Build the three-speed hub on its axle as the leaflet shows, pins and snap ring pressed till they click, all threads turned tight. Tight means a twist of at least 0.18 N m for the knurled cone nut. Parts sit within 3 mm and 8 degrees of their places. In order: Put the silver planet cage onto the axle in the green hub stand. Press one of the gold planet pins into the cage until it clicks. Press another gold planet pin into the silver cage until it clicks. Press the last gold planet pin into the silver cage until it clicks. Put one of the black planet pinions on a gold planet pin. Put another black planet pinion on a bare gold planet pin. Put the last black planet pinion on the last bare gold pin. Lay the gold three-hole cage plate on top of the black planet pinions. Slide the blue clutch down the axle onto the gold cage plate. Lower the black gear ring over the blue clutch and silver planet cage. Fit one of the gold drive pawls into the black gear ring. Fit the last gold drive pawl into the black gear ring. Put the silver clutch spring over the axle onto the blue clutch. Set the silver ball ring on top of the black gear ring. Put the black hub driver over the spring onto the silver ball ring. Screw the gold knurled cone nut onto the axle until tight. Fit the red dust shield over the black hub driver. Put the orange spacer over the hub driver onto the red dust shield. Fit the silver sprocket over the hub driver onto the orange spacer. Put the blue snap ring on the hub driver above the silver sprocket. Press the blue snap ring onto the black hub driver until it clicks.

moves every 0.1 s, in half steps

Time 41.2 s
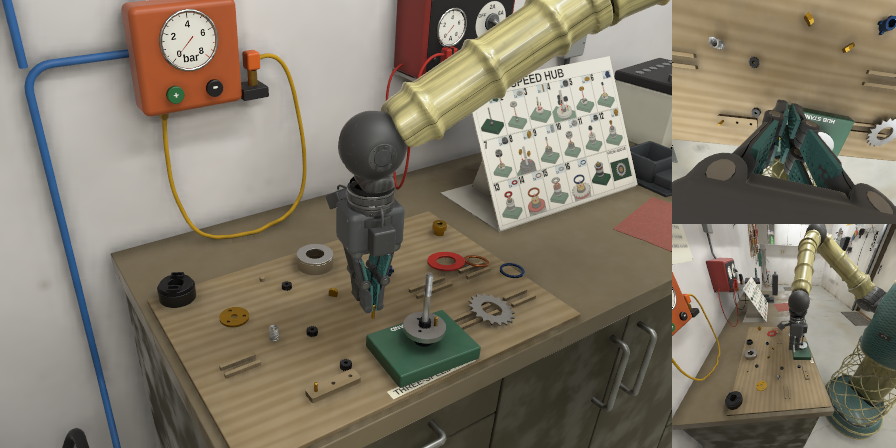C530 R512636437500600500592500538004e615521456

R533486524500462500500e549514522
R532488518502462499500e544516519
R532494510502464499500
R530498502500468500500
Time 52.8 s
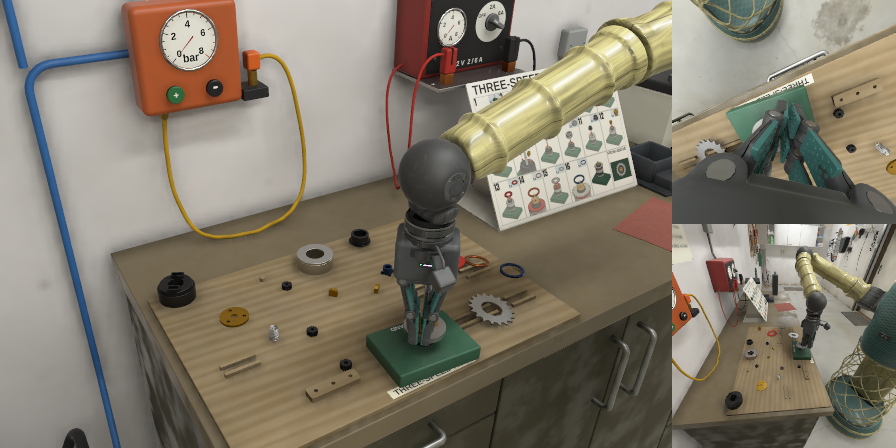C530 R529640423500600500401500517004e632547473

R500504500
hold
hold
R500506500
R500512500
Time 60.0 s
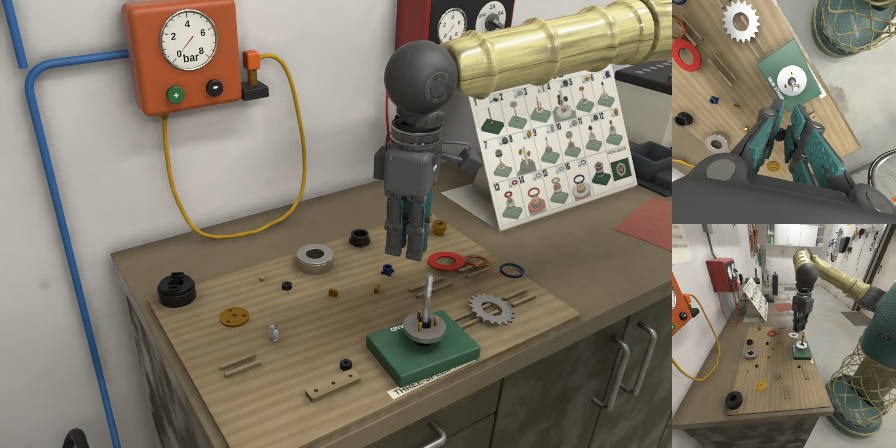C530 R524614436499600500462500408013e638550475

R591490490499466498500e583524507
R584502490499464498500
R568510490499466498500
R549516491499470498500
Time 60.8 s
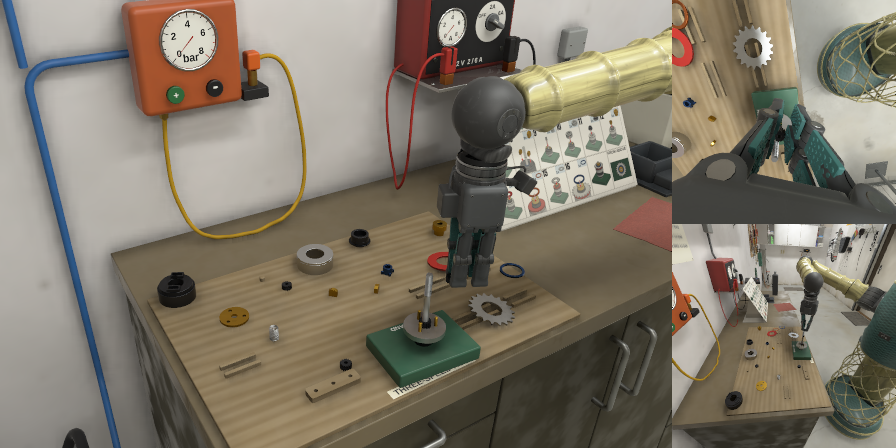C530 R545626433500600500507500400013e657560477

R495552495501486502500e488526508
R493546496501490502500e489518507
R493542498500494500500e487514506
R496536499500496500500
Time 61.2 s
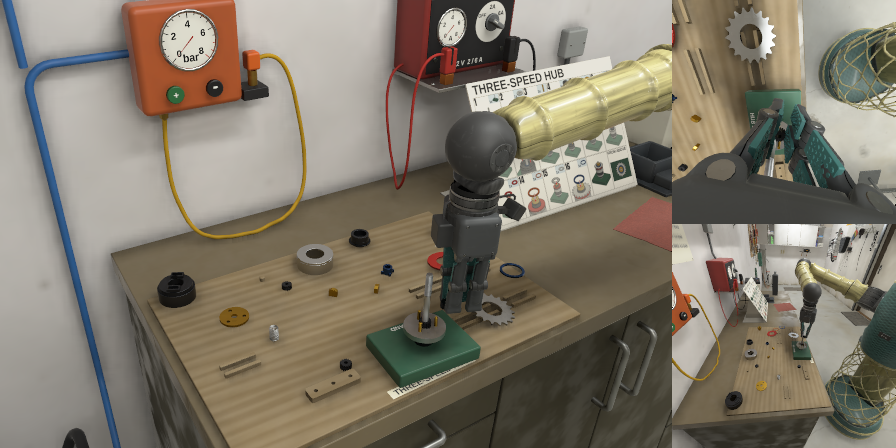C530 R544636432500600500513500401013e654565478

R498522499
hold
hold
hold
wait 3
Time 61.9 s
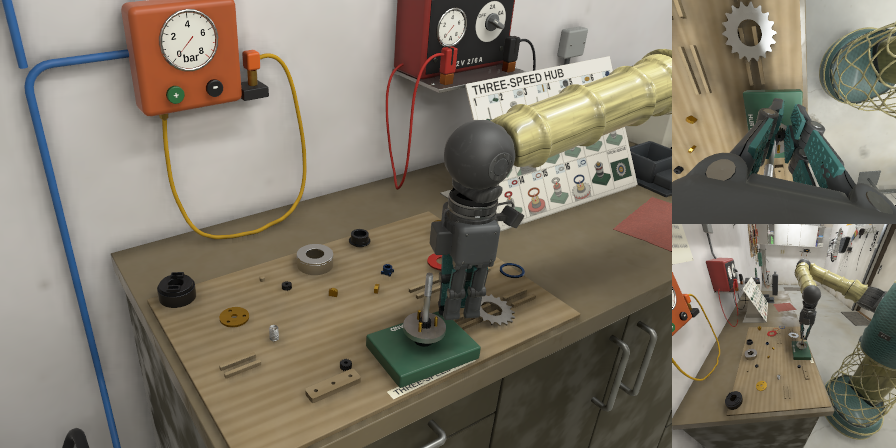C530 R544637432500600500514500401013e654566479

hold
hold
R489500497
R480502495
R482504496
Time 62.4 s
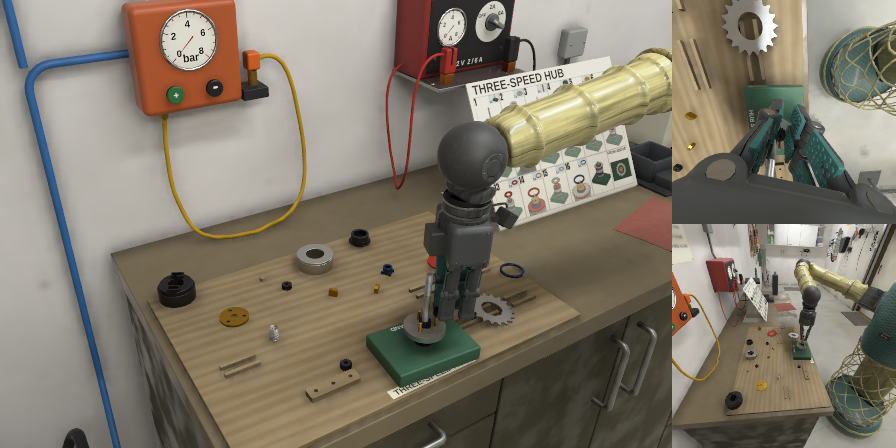C530 R541638432500600500514500401013e651565479

R494504500
R500508500
R502512499
R499508498
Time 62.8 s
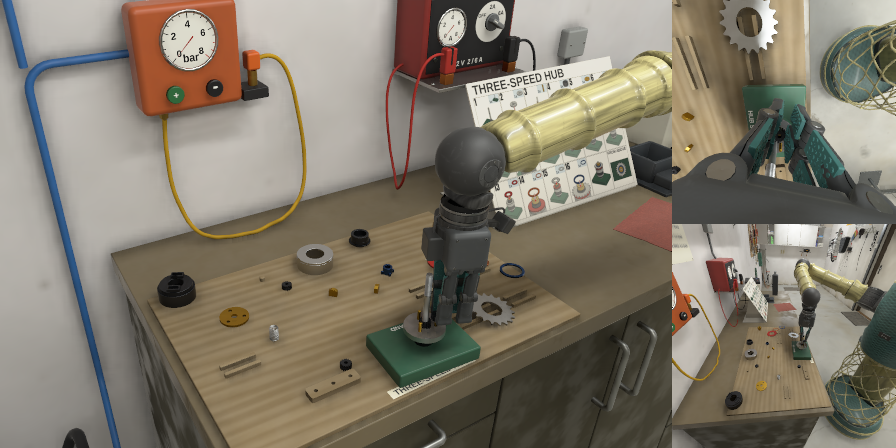C530 R541640432500600500514500401013e650565479

hold
hold
hold
R500506500
R500512500
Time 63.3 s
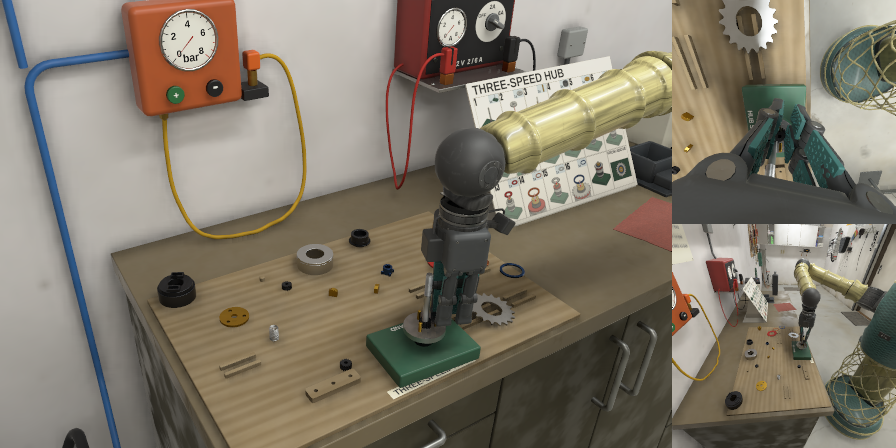C530 R541640432500600500514500401013e650565479

R499514498
R499512498
hold
hold
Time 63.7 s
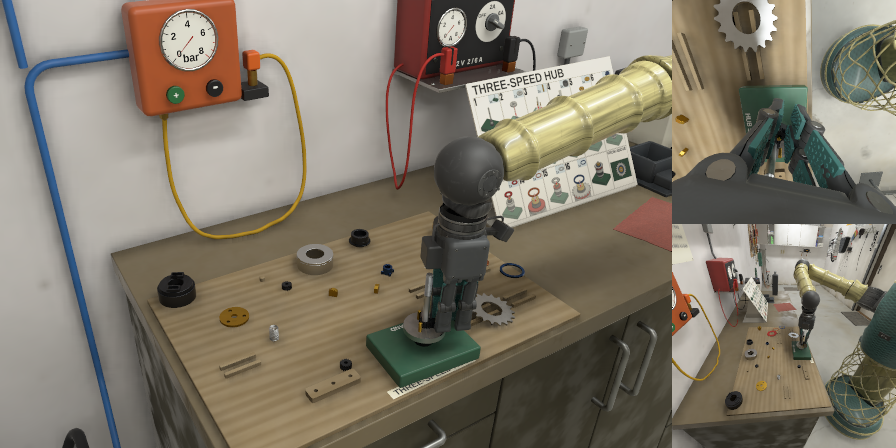C530 R541643432500600500514500401013e650566479

hold
R500500500500500500510
hold
hold
hold
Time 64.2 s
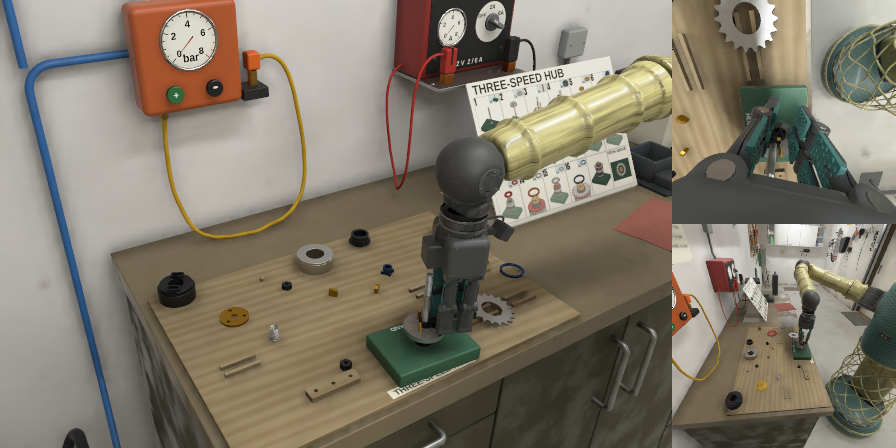C530 R541643432500600500514500401023e650566479

hold
hold
R506480500500502500500
R513458503500506500504e524492496
R523448510502516499500e536494494
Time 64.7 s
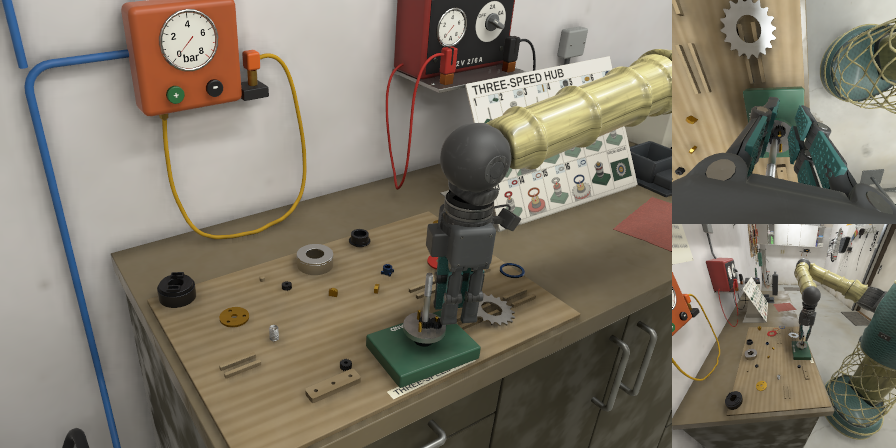C530 R543637432499600500510500401027e652565479

R529450517502526499500
R519452526499532498500
R502456531499534498500
R476470535500534500500
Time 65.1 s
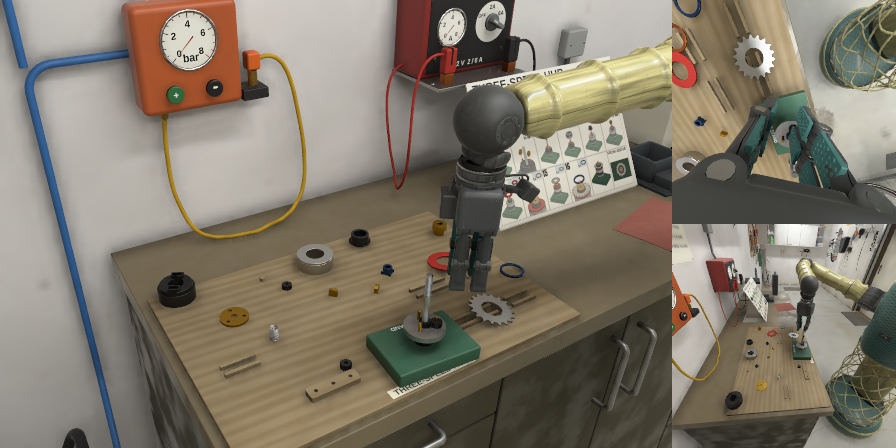C530 R546627438500600500486500401027e659563477

R458484536500532500500
R436502540499532498500e448492506
R420518542502532499500
R412528542502530499500
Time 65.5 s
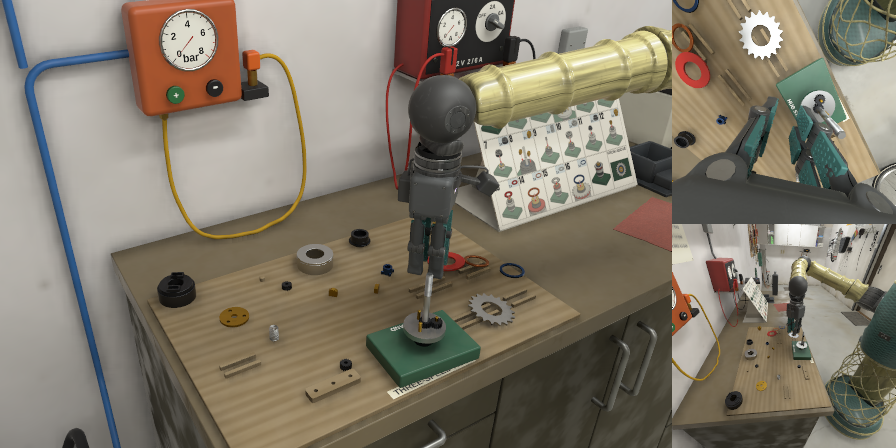C530 R531629448500600500463500407027e649561478

R410528541501528502500
R409528539501528502500e419500501
R410532537502528501500e417506500
R410536537502526501500e416506496
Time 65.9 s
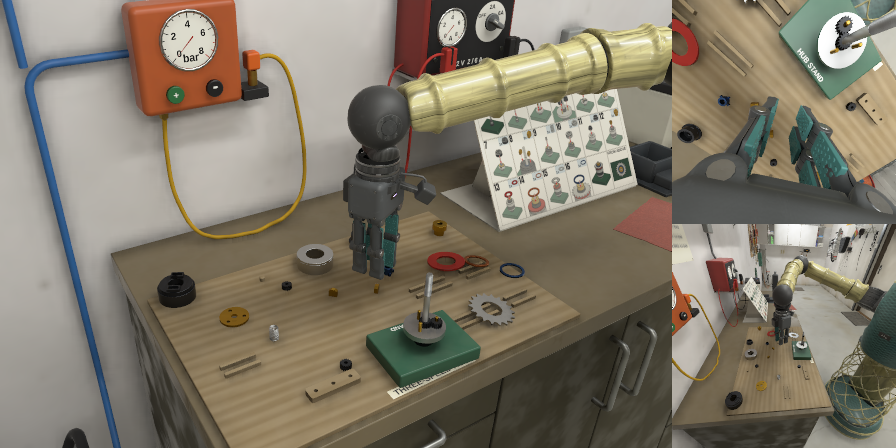C530 R515634456501600500446500416027e631560478

R408536535501526502500e417508493
R409534533501526502500e417512491
R413536532502524501500e418514489
R425532529502522501500e428514488
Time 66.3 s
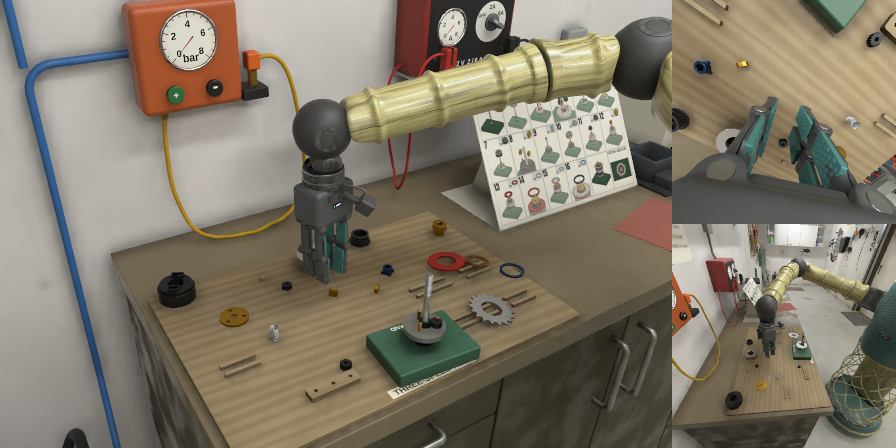C530 R493643464501600499429500429027e612562476

R438528523502520501500e444516490
R451522517503516503500e454512492
R460522513501514502500
R471524508501510502500
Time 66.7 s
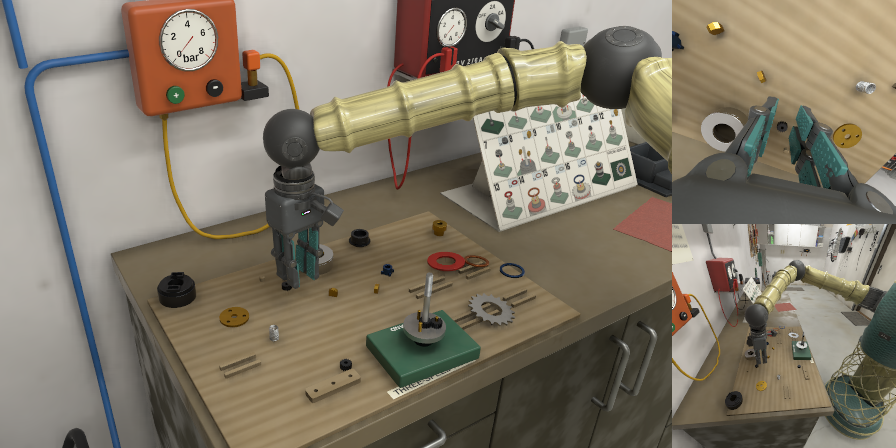C530 R483648468501600499421500438027e601565474

R483528505
R492520502502502501500
R498508501
hold
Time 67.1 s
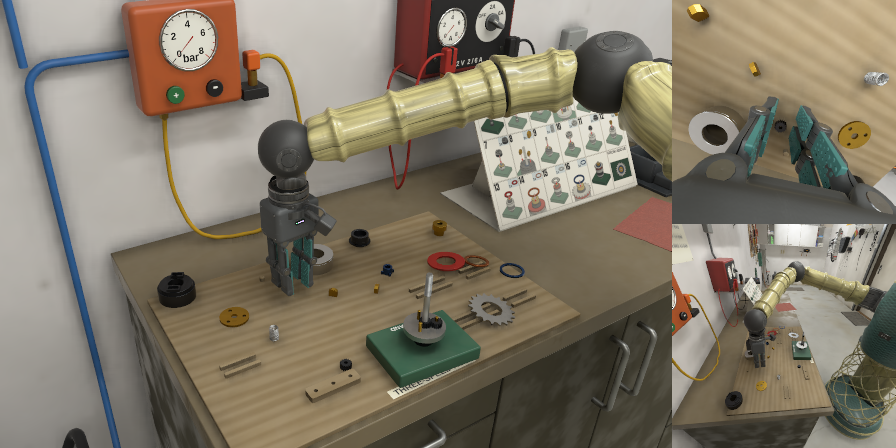C530 R481651469500600500420500440027e598566474

hold
R500500500
hold
R499502498
R501510498
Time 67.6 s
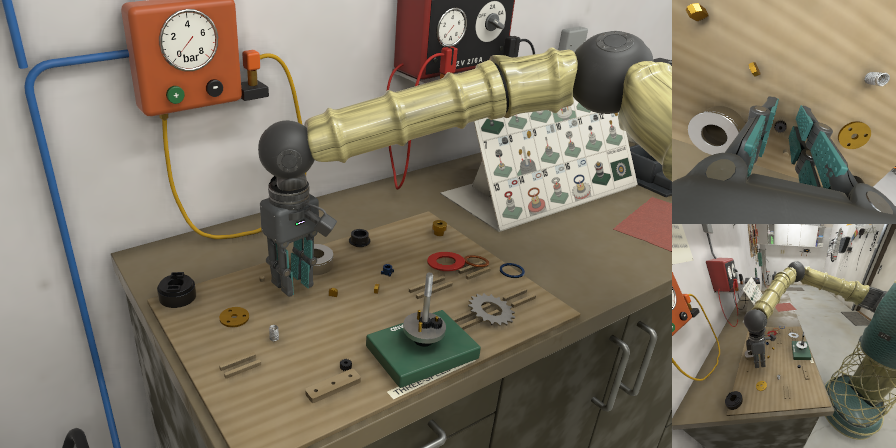C530 R481652469500600501420500440027e598566474

R503520497
R503524497
R501522498
R499512498
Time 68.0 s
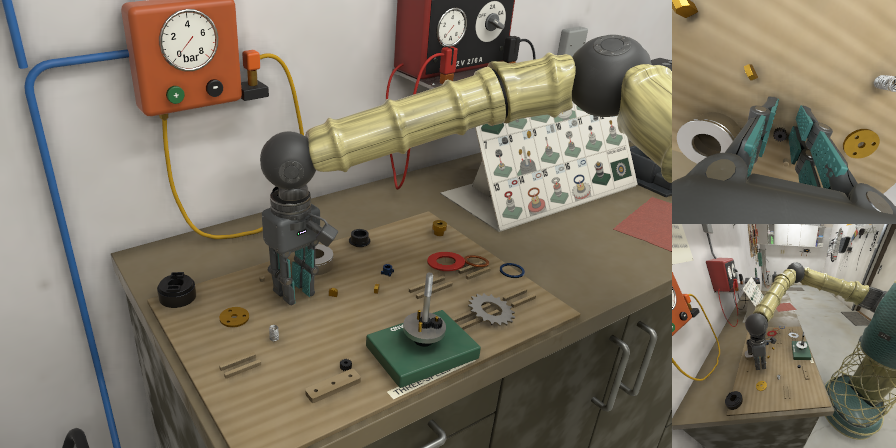C530 R482656469500600501420500440027e598568474

R500506500500500500490e499512502
R500506500500500500490
R500506500500500500490
R500506500500500500482
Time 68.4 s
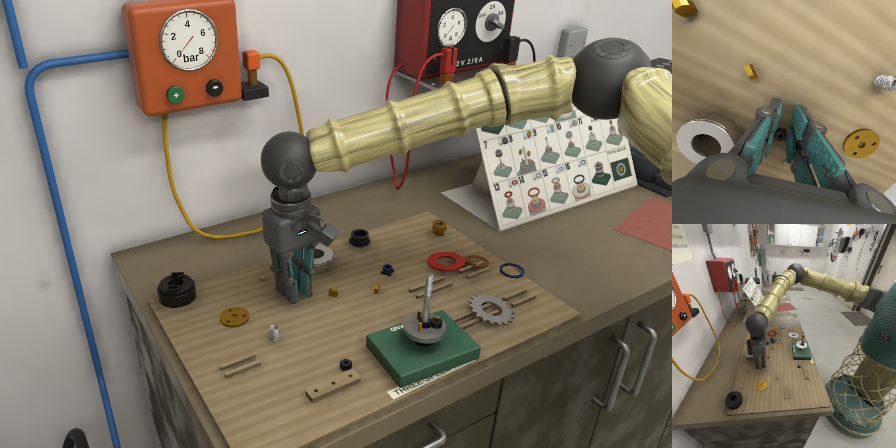C530 R482656469500600500420500440014e598569474

hold
hold
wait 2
R502486493500502500500
R510466483500508500500
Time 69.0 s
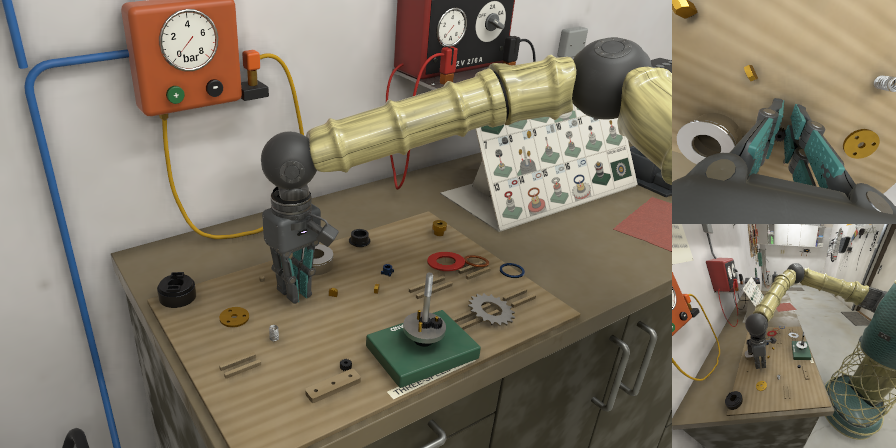C530 R482655468500600500420500440013e599568474

R525456462500518500500
R542458441500526500500e533468501
R551462428499530498500e538468502
R554464423499532498500e537466500
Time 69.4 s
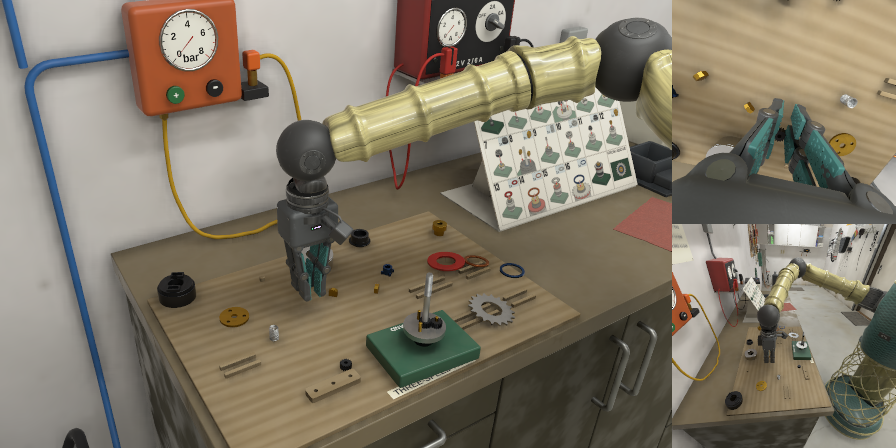C530 R490646457499600501411500455013e606561474

R557466420498532499500e537466498
R559468420498532499500e539468498
R561468419499534498500e536468496
R562472421499534498500e534468495
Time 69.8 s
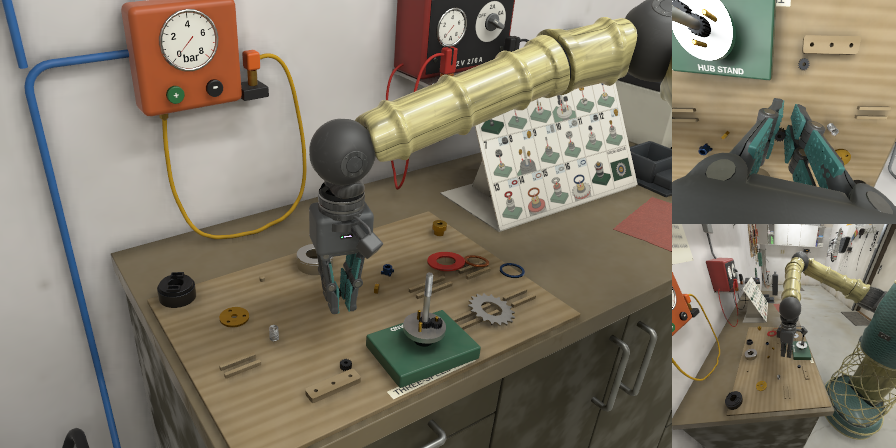C530 R502640440499600501402499478013e614554474

R562476423498534499500e534470495
R561478428498536499500e531472494
R560482438499536498500e532476496
R557486449499536498500e530480496
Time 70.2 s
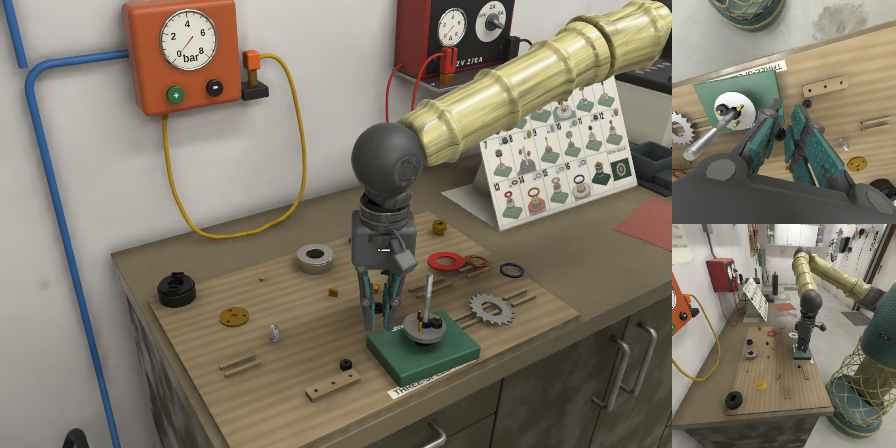C530 R516635424499600501400499504013e621547472

R548492464498534499500
R538496479498532499500
R529500494499530498500
R522500504500526500500
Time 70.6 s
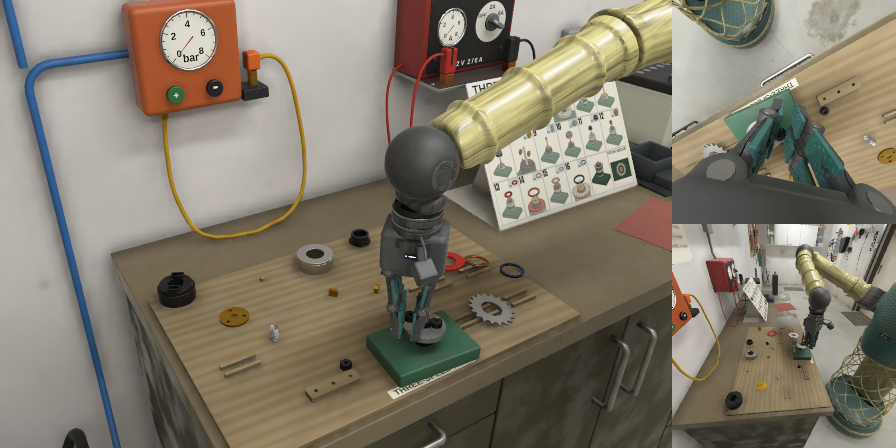C530 R524634419500600500403500526013e627544472

R514510507500518500500
R508520506500510500500
R502516501
R500506500e499508502
